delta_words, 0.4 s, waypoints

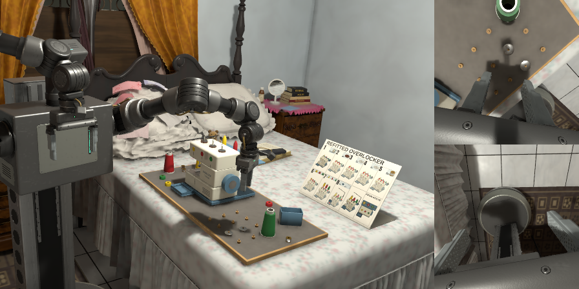R -379 410 1137, 0 100 0, -69 0 -72, 110. L 153 637 1499, 0 100 0, -43 0 -90, 44. Base. Camera 1529, 2 30 95, 100 -7 0

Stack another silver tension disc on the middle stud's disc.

R right 0 L right 5 down 167 near 6 tipaway 0
